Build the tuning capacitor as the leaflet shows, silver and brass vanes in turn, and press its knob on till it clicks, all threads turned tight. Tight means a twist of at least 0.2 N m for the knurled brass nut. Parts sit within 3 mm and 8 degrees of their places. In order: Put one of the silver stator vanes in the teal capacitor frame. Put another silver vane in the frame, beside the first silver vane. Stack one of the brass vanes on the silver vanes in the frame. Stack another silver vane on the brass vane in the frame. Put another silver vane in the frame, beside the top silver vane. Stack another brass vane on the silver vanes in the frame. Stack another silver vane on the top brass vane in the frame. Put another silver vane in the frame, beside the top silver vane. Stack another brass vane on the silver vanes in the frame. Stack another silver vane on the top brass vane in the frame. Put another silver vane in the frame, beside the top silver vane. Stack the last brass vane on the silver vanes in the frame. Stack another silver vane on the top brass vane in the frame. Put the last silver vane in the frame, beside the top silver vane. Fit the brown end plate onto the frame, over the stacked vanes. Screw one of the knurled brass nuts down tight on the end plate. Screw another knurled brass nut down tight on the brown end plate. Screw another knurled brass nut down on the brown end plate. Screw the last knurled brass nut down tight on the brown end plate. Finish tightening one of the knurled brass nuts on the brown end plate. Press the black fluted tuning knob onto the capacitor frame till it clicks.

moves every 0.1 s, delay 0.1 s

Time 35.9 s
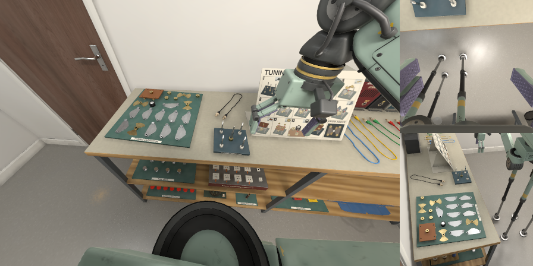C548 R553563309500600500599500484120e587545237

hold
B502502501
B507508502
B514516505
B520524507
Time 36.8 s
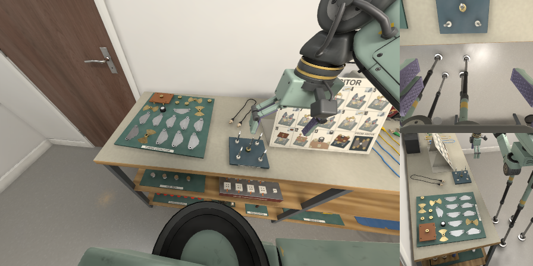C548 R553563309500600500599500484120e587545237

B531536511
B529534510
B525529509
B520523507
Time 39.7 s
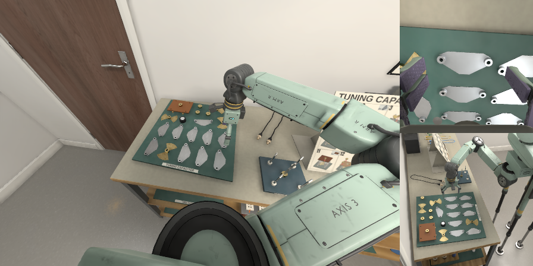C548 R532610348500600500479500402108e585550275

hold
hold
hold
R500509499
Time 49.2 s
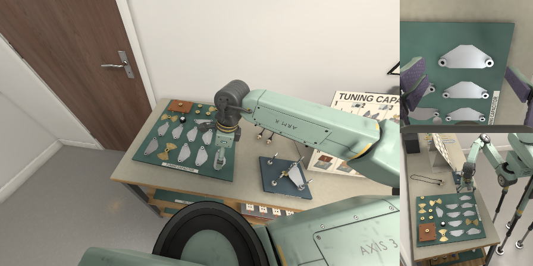C548 R521609322500600500477500403108e587547261

hold
hold
hold
hold
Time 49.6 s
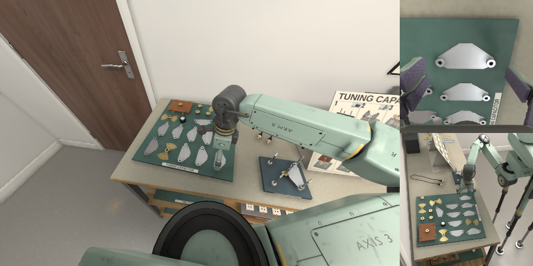C548 R521611322500600500477500403108e588547261

R500510501500501500500
R500518501
R500519501
R500515500
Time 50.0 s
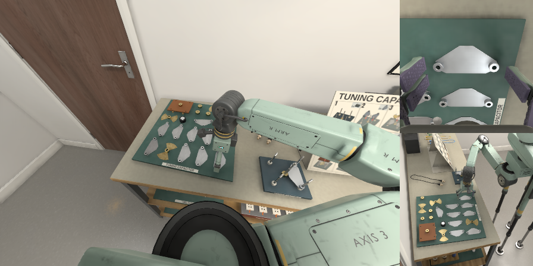C548 R521617322500600500476500403108e588549262

R500508499
hold
hold
R500500501500500500480
hold
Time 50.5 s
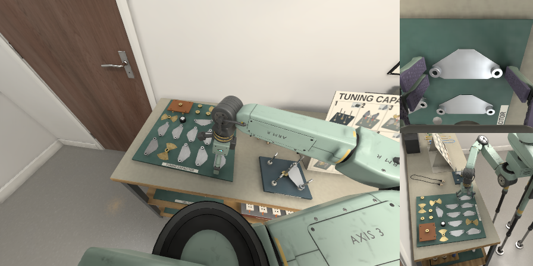C548 R521619322500600500476500403108e588550262

R500500500
hold
hold
hold
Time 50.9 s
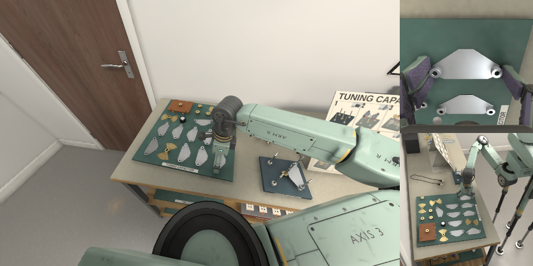C548 R521619322500600500476500403097e588550262

hold
hold
R500489500
R500477500
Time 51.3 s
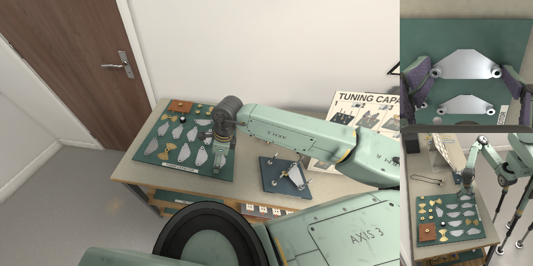C548 R521618322500600500476500403096e588549262

R501468500
R502462500
R511456497499499500500
R523456492
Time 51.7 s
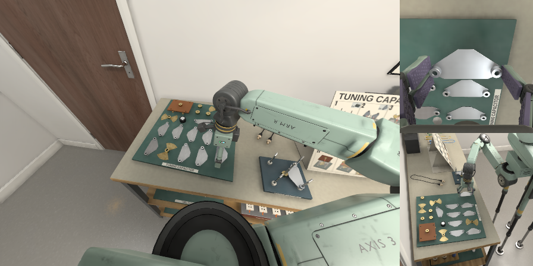C548 R522603322500600501476501403096e587544257

R538470488499499500500
R551483484499498500500
R556492483
R553497483500499499500e499509455
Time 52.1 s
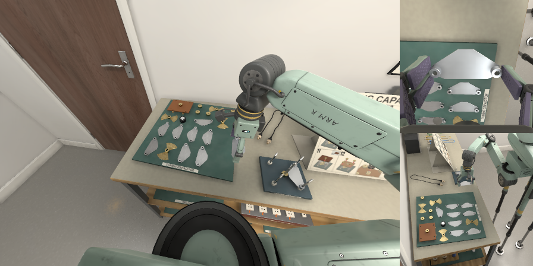C548 R539591316499600500478500402096e589550240

R550499484500499499500e494500456
R544500486499498499500e494500466
R539501488e492495472
R532504490e492494477
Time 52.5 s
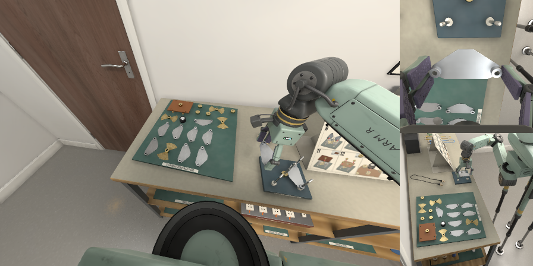C548 R560590309499600500481500402096e586550224

R524508493e496501484
R517512495e499507490
R508512498
R502510499
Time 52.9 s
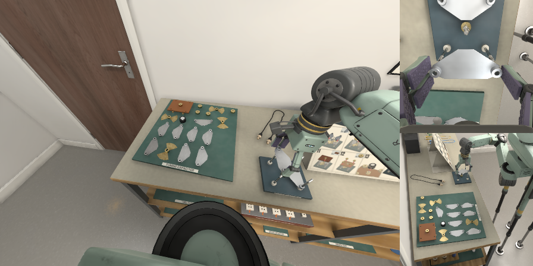C548 R569594306499600499481499402096e585551219

R500506500
R500502500
hold
hold
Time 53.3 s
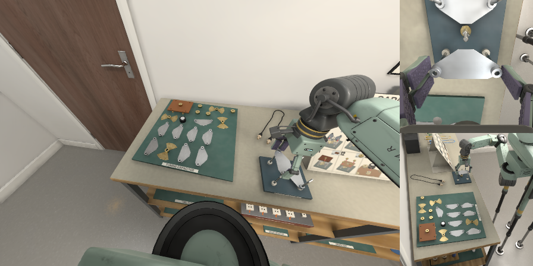C548 R569596306500600500481500402096e585552219

R500503500
R501505500500499500500
R501506500
R500506500
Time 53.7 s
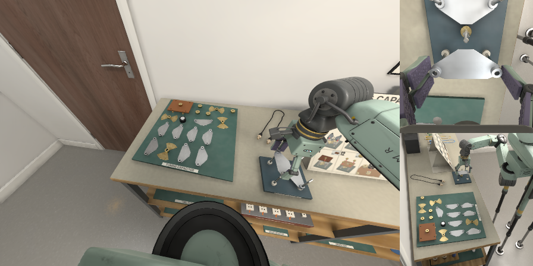C548 R569598306500600500482500402096e586553219

hold
hold
hold
R500508500
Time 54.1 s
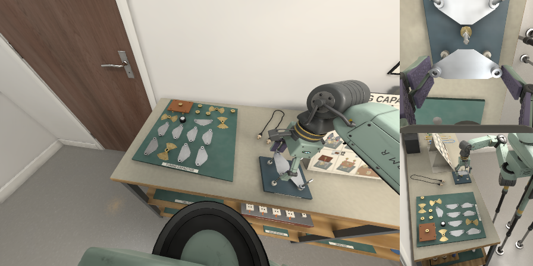C548 R569599306500600500481500402096e586554219

R500516500
R500521500
R500523500
R500522500
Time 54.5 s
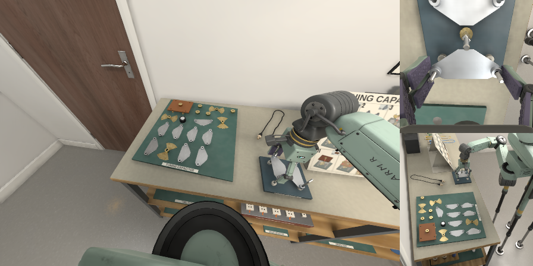C548 R569608306500600499481499402096e587558218

R500518500
R500513500
R500509500
R500505500
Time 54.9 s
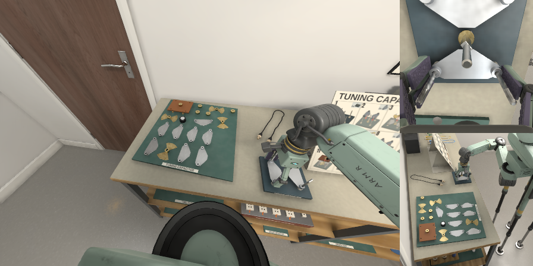C548 R569614306500600499481499402096e587561218

hold
hold
R500500500500501500511
hold
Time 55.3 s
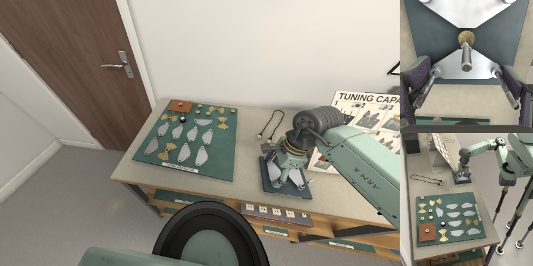C548 R569614306500600500481500402097e587561218

R500500500500500500500
hold
hold
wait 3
R500489500
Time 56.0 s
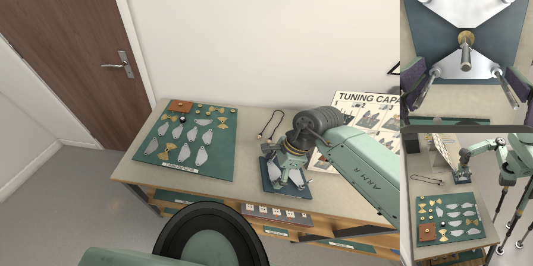C548 R569614306500600500481500402108e587561218

R500475500
R500464500
R499458502500502500500
R492457515500511500500
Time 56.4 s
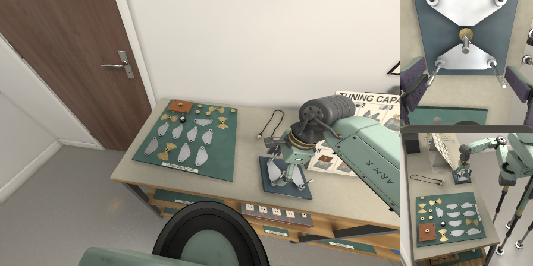C548 R569602306500600500481500402108e586554219

R484464529500521500500
R476479544499527500500
R472493554500531500500e501478560
R470501558500532500500e503493566
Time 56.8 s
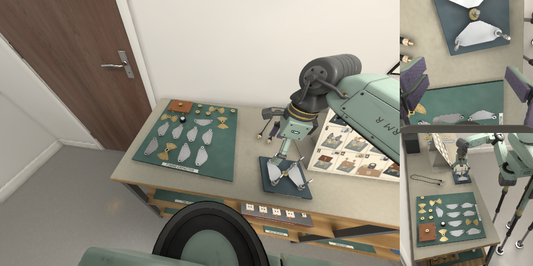C548 R562590321500600499450500413108e586541238

R470504558501532500500e500501567
R470505556501532500500e497508565
R469506557501532500500e491506564
R470508556501531500500e484499558
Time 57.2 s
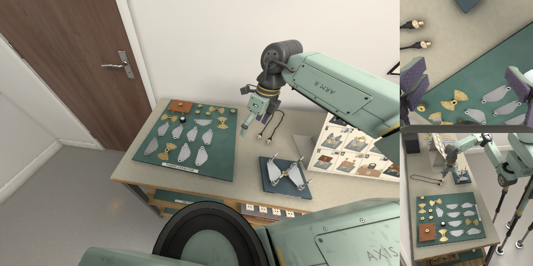C548 R549591346500600499415499447108e584542268

R473508552501529500500e482503553
R476507547501527500500e483510549
R478508542501524500500e482508542
R482510535501520499500e483504532
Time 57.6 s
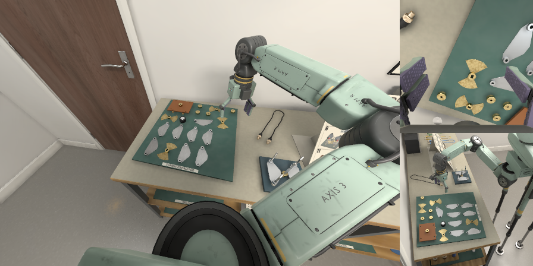C548 R538594367499600499401499486108e576544289

R485512528502517499500
R491515518501511500500
R496516510501506500500
R499510504
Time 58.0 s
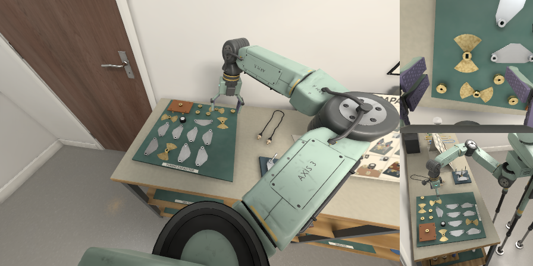C548 R533599378500600499400500508108e572546297

hold
hold
hold
R500505500500500500460
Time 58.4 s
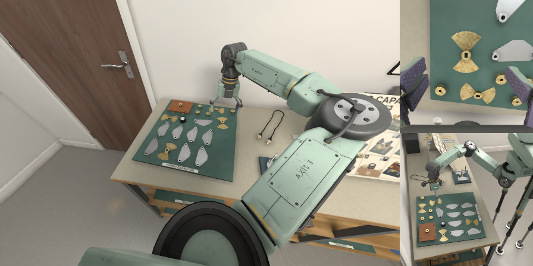C548 R532601378500600500400500509108e572546297

R500510500500500500460
R500514501500500500460
R500515501500500500460
R500515500500500500460
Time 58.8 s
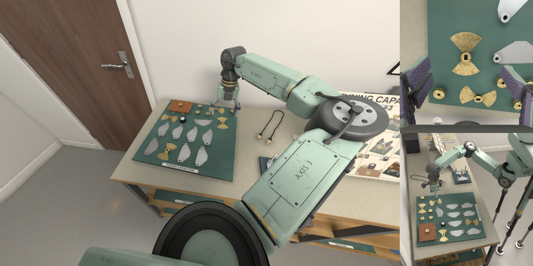C548 R532605379500600500400500509089e573549298

R500516500500500500460
R500514500500500500460
R500513500500500500468
R500511500
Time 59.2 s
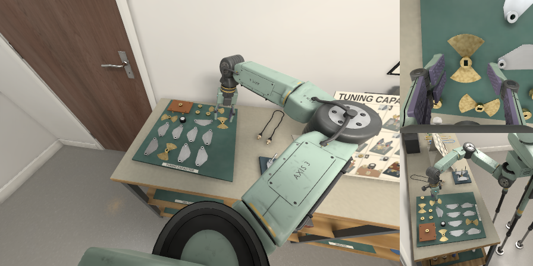C548 R532612379500600500400500509053e574552298

R500510500
R500508500
R501506500
hold
